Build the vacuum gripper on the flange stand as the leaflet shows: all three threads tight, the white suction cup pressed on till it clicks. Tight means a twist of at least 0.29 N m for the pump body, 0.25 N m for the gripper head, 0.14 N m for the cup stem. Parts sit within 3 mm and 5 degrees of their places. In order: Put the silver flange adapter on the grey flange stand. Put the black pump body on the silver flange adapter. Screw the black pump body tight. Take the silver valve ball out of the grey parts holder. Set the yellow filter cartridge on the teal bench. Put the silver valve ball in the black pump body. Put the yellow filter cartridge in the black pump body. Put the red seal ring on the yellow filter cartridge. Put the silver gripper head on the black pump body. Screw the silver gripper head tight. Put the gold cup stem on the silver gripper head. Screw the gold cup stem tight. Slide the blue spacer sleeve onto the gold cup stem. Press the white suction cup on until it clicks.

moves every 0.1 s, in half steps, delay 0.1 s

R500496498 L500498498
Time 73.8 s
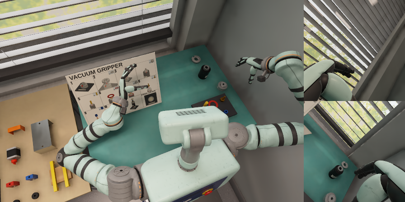C564 R611667365500600500464500593081t513490603i518589604m503590605e663658295 L495657352586488549550532420081t513510603i518411604m503411605e417712282

E510505
L498496496 E535517
R498498496 L498496496 E567532
E596545
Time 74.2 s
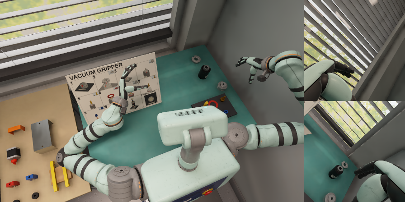C564 R611667365500600500464500593081t513490603i518589604m503590605e663658295 L495657352586488549550531420081t513510603i518411604m503411605e417712281

E609552
E604550
E581539
E548523
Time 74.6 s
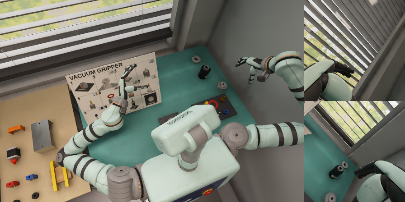C564 R611667365500600500464500593081t513490603i518589604m503590605e663658295 L495657352586488549550531420081t513510603i518411604m503411605e417712281

hold
hold
hold
hold
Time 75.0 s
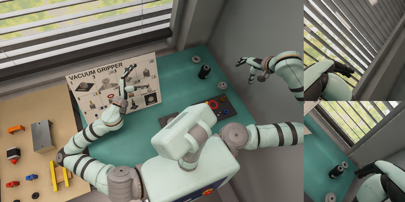C564 R611667365500600500464500593081t513490603i518589604m503590605e663658295 L495657352586488549550531420081t513510603i518411604m503411605e417712281

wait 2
E496500
E478500
E447500
E414500
E389500
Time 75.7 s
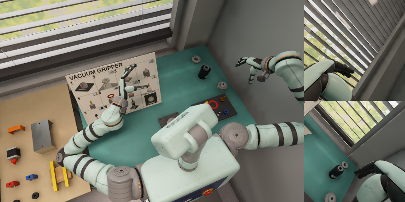C564 R611667365500600500464500593081t513490603i518589604m503590605e663658295 L495657352586488549550531420081t513510603i518411604m503411605e417712281

E378500
E384500
E406500
E440500
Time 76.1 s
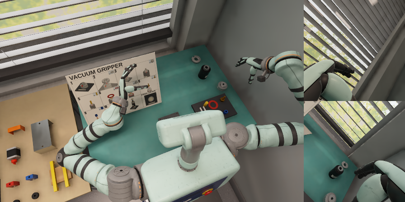C564 R611667365500600500464500593081t513490603i518589604m503590605e663658295 L495657352586488549550531420081t513510603i518411604m503411605e417712281

hold
hold
hold
hold
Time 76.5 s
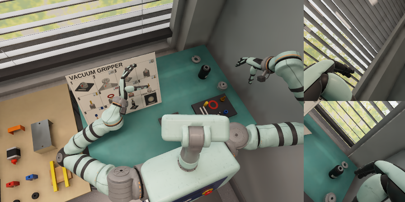C564 R611667365500600500464500593081t513490603i518589604m503590605e663658295 L495657352586488549550531420081t513510603i518411604m503411605e417712281

hold
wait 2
R500488496e495478486 L500488496e512512504
R502474494502500500500e491444468 L502474494502500500500e530518507
R502460492e491422462 L502458492e540508500
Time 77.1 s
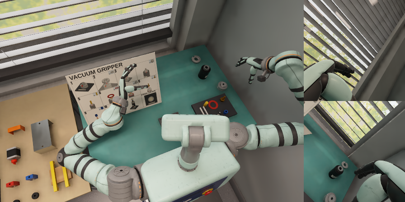C564 R611666365500600500465500594081t513490603i518589604m503590605e662656293 L495656352586488549550531420081t513510603i518411604m503411605e418713282

R500448492e491412466 L502448492e540494498
R500442494e489412476 L500444494e538484501
R500450498e493428484 L498452498e530480497
R498460500e498440490 L498460500e524476491
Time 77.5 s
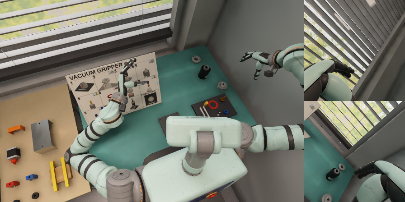C564 R612655364500600500464500593081t513490603i518589604m503590605e660637286 L496645350586488549550532420081t513510603i518411604m503411605e427711283

R498462500e500444492 L498462500e522476489
R500460500e500444492 L500460500e522474491
R500460498e498444494 L500460498e522474491
R498462498e498444496 L498462498e522474491
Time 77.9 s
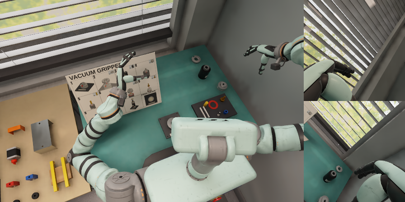C564 R612647364500600500464500593081t513490603i518589604m503590605e659624284 L496636351586488549550532420081t513510603i518411604m503411605e432705281

R498462500e498444496 L498464500e524476491
R498470500e498446496 L498472500e526480487
R498482500500500500500e496458496 L498484500e524492487
R498494500e496478498 L498496500498500500500e516502495
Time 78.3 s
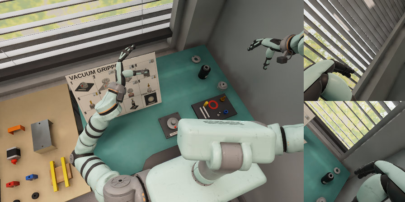C564 R611639365500600500464500593081t513490603i518589604m503590605e659612283 L495629351586488549550532420081t513510603i518411604m503411605e437700279

hold
hold
hold
hold
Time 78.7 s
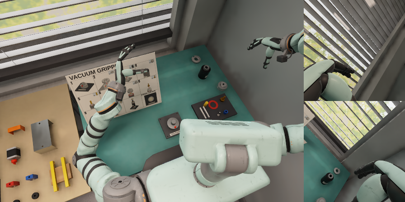C564 R611639365500600500464500593081t513490603i518589604m503590605e658609282 L495629352586488549550531419081t513510603i518411604m503411605e439700278

B499504500
B497516500
B495527501
B494531501
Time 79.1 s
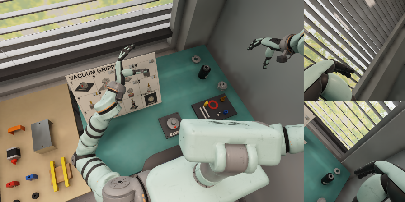C564 R611640365499600500464500593081t513490603i518589604m503590605e656609280 L495629351586489549550531419081t513510603i518411604m503411605e436700276

B495524500
hold
hold
hold
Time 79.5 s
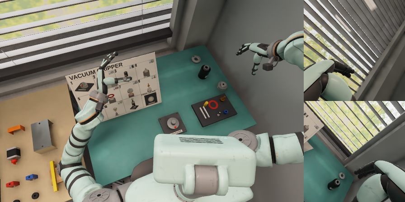C564 R596637356501600501464500593081t513490603i518589604m503590605e647609275 L480629342586487549551531420081t513510603i518411604m503411605e428700271

hold
hold
hold
hold
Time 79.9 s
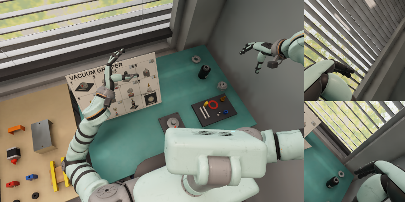C564 R602640360499600500464500593081t513490603i518589604m503590605e648609276 L487629346586489549550531419081t513510603i518411604m503411605e428700271

hold
hold
hold
R495502520500494504500t500504501i500497501m500496500e509514532
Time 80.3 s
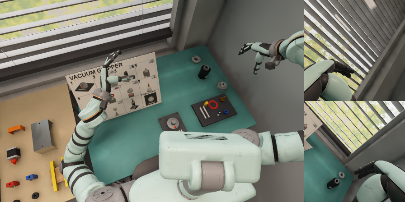C564 R600639358500600500464500593081t513490603i518589604m503590605e647609276 L484629345586488549550531420081t513510603i518411604m503411605e428700271

R479506541502488508500i500495501m500495500e514526562
R470512565504482510500t500504501m500495500
R467516583505478514500t500506501i500498501m500499500
R465518589505476516500t500514502i500494502m500497501
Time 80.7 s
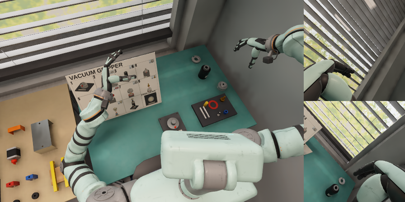C564 R597641368495600501456497590079t513493604i518584605m503585605e650614288 L484629345586488549550531420081t513510603i518411604m503411605e428700271

R465518589507476514500t500503500i500498500m500499500
R465518589509476514500t500506501i500494501m500496500
R463516587509476516500t500510501i500492501m500495500
R463516587511478516500t500494499i500505498m500501500
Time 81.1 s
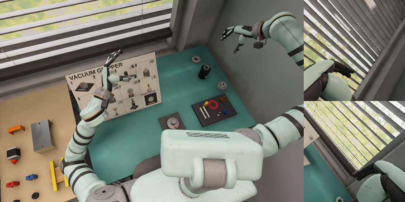C564 R589646389483599502441489580067t513501605i518578607m503583605e648626311 L485629345586488549550531420081t513510603i518411604m503411605e428700271

R463516589511478514500
R465518591511478514500i500510497
R465518591513478516500i500506498
R465516589513478514500
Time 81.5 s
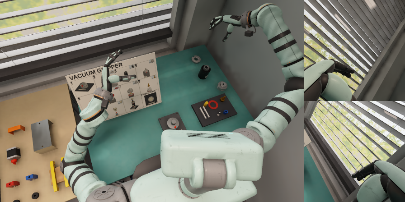C564 R581650410471596503429477567071t513497605i517579607m503583606e638639331 L484629345586488549550531420081t513510603i518411604m503411605e428700271

R465516583512480512500
R470512565512486510500
R480506543510490508500
R491500518
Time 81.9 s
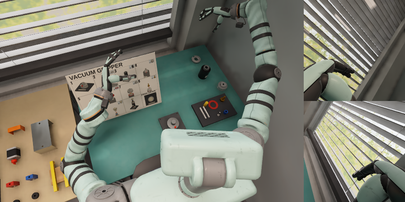C564 R574655429461592505423465553073t513496605i517579607m503583605e617645347 L484629345586488549550531420081t513510603i518411604m503411605e428700271

hold
hold
R500496496
hold
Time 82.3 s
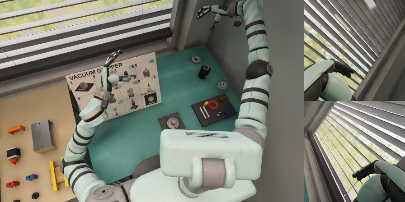C564 R573655431459591506422462551073t513496605i517579607m503583605e611644349 L484629345586488549550532420081t513510603i518411604m503411605e428700271

hold
R498494494
R498492492
hold
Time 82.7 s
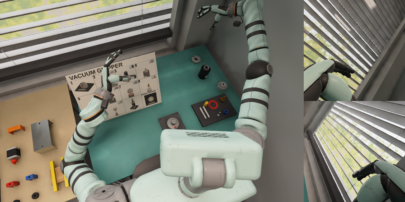C564 R573655431460591506423462551073t513496605i517579607m503583605e612644349 L484629345586488549550531420081t513510603i518411604m503411605e428700271

hold
R498496496
hold
hold
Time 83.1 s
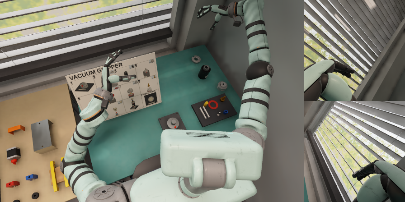C564 R573655431460591506423462551073t513496605i517579607m503583605e612644349 L484629345586488549550531420081t513510603i518411604m503411605e428700271

R498502496498502498500
R496520498492506492500
R492544500483514487500
R490566504475522483500e478526509
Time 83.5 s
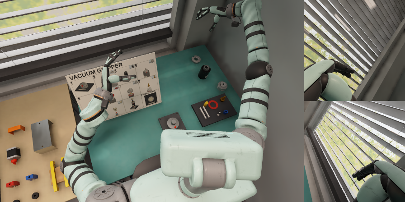C564 R572659432463593503423468555073t513496605i517580607m503583605e611645349 L485629345586488549550531420081t513510603i518411604m503411605e428700271

R490584506471532479500e474538513
R494598508469542473500e474546509
R498604510471550471500e470548509
R504608512475558471500e466554505
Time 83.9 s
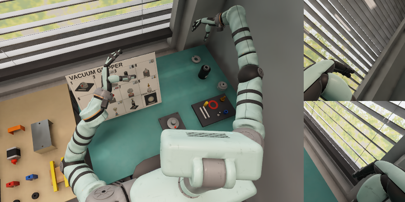C564 R572679434479597489439496579073t513496605i517580607m503583605e607652351 L484629345586488549550531420081t513510603i518411604m503411605e428700271

R510606512483564471500e466562503
R516600511491566472500e470562497
R520588511499566476500e472560493
R524574509505566480500e472558491
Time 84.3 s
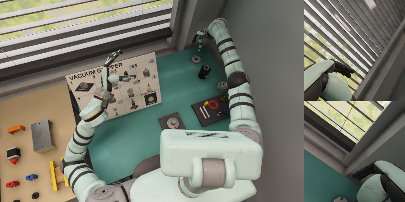C564 R575703437491598483484515598073t513496605i517580607m503583605e601665351 L484629345586488549550531420081t513510603i518411604m503411605e428700271

R526562507511560484500e474556487
R526550503515552485500e478548487
R522536501516544487500e481538487
R518524499514532491500e486528491
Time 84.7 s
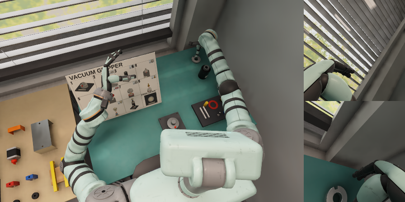C564 R581716439497600494529507596074t513496605i517580607m503583605e597678348 L484629345586488549550531420081t513510603i518411604m503411605e428700271

R512516498510520494500e490520494
Re492508498
R502498496502502500500
R500496496
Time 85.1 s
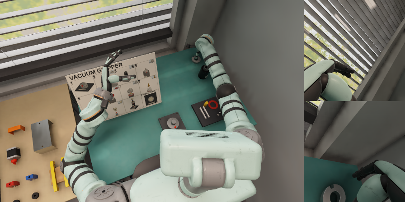C564 R583720440500600500541500591074t513496605i517580607m503583605e595682347 L484629345586488549550531420081t513510603i518411604m503411605e428700271

hold
hold
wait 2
R502496498
hold
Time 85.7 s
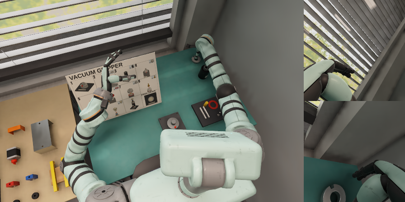C564 R583720440500600500541500591074t513496605i517580607m503583605e595683346 L484629345586488549550531420081t513510603i518411604m503411605e428700271

R502494496
hold
R500496496
R500500496
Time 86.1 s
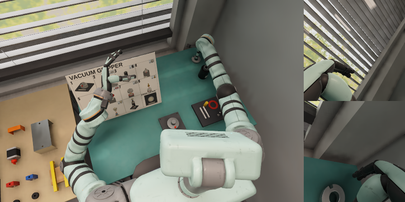C564 R584720440500600500541500591074t513496605i517580607m503583605e595683346 L484629345586488549550531420081t513510603i518411604m503411605e428700271

R498516496
R498534498500500498500
R498546498
R498550496
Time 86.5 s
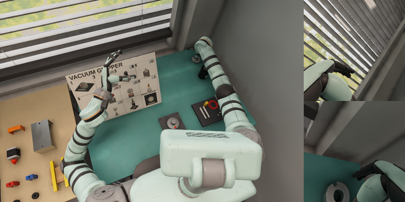C564 R583726440500600500541500591074t513496605i517580607m503583605e594683346 L484629345586488549550531420081t513510603i518411604m503411605e428700271

R498542496
R500528496
R500512496
hold
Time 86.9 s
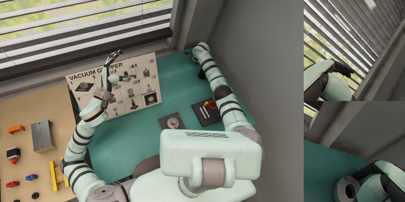C564 R583735440501600500541500591074t513496605i517580607m503583605e592685346 L484629345586488549550531420081t513510603i518411604m503411605e428700271

R500496496
hold
Rt500503500i500505499m500498500
Rt500505500i500503498m500496500
Ri500502499m500495500
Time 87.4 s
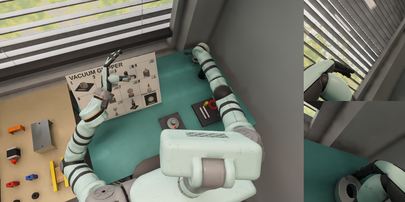C564 R583735440500600500541500591072t513497605i517581607m503582605e592685346 L484629345586488549550531420081t513510603i518411604m503411605e428700271

Rt500504500i500501499m500495500
Rt500504500m500495500
Rt500504500m500495500
Rt500504500i501508498m500495500
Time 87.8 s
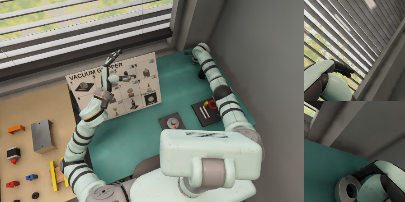C564 R583735440500600500541500591063t513503605i517579607m504576605e592685346 L484629345586488549550531420081t513510603i518411604m503411605e428700271

Rt500504500m500495500
Rt500504500m500495500
Rt500504500m500500499
Ri500498501m500499500
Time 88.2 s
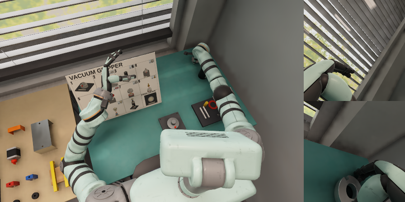C564 R583735440500600500541500591061t513506605i518587605m504572605e592685346 L484629345586488549550531420081t513510603i518411604m503411605e428700271

Rt500509500i499494502m500497500
R500492496t500513499i499491502m500494499
R498474492500490500500
R495452486500480500500i500495501m500491499
R495440478500472500500t499511499m500490499
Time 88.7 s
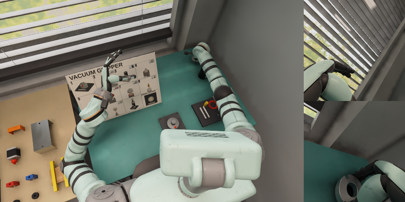C564 R583733439500600500538500593053t514510605i517577607m503574605e594686345 L484629345586488549550531419081t513510603i518411604m503411605e428700271

R491438474500464500500
R489442470500462500500
R487446464500462502500
R487448460500462502500e538500489
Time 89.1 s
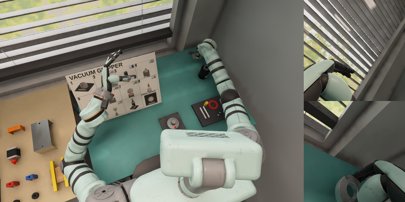C564 R581720435501600501514499599053t513509605i517576608m503573605e602689342 L484629345586488549550532420081t513510603i518411604m503411605e428700271

R484454457498462500500
R482458451498462500500
R480462449498462502500
R480468447498462502500
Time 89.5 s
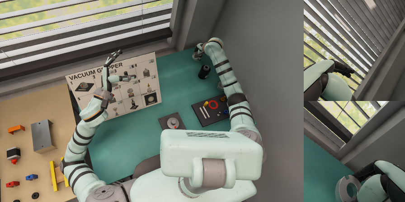C564 R577711425501600501485499599053t513509605i517576608m503573605e611690338 L484629345586488549550531419081t513510603i518411604m503411605e428700271

R480472445498464500500
R478476441498462500500
R478478441498462500500
R478482441498462502500
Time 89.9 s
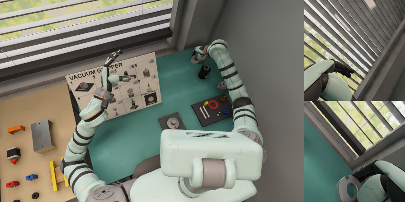C564 R573705414501600501457499590053t513509605i517576608m503573605e617691334 L484629345586488549550531419081t513510603i518411604m503411605e428700271

R478484441498462502500
R478488439498462500500
R476490439498462500500
R476492439498462502500
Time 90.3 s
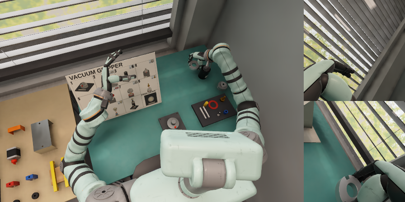C564 R568702401500600501433500574053t513509605i517576608m503573605e621692331 L484629345586488549550531419081t513510603i518411604m503411605e428700271

R478496439498462500500
R478496439498462500500e504508492
R476498439498462502500
R476500439498462502500
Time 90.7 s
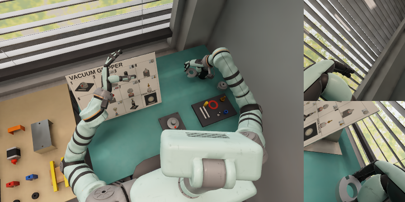C564 R562702388500600501415500552053t513509605i517576608m503573605e624693328 L484629345586488549550531420081t513510603i518411604m503411605e428700271

R476500439498462500500
R476502439498462500500
R476504439498462500500
R478506441498462500500e494510496
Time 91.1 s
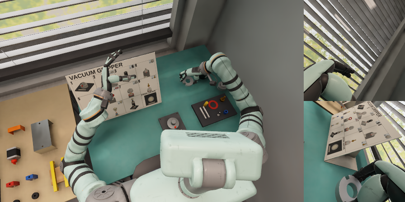C564 R557703374500600501403500525053t513509605i517576608m503573605e625694326 L484629345586488549550531420081t513510603i518411604m503411605e428700271

R478506441498462500500
R476508439498462500500i500501500m501491499
R476508439498462500500
R476510441498464502500
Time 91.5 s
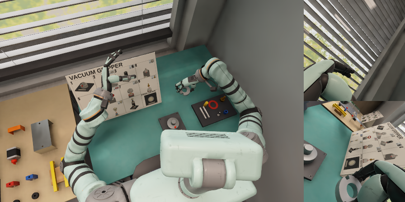C564 R552705362500600501400500496053t513509605i517576608m503573605e625696326 L484629345586488549550531420081t513510603i518411604m503411605e428700271

R478510441498462502500
R478512439498462500500t499511499i500498500e482514501
R478512441500462500500
R478512441500462500500
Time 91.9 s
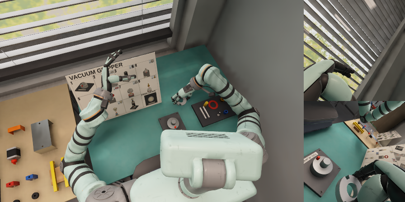C564 R546708349499600500405499468053t513509605i517577608m503573606e622698325 L484629345586488549550531420081t513510603i518411604m503411605e428700271

R476514441498464500500
R478516443498464500500
R480516445500464500500e472514503
R482512449500466500500e472516503
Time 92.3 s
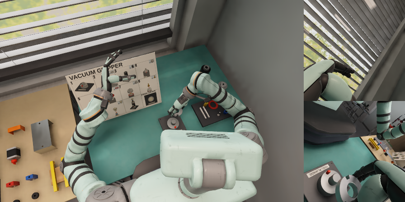C564 R541712336500600500418500442053t513509605i517576607m503573606e618700326 L484629345586488549550531420081t513510603i518411604m503411605e428700271

R484508457500472500500t499512499m501489499
R491504476
R498500492498496500500
hold
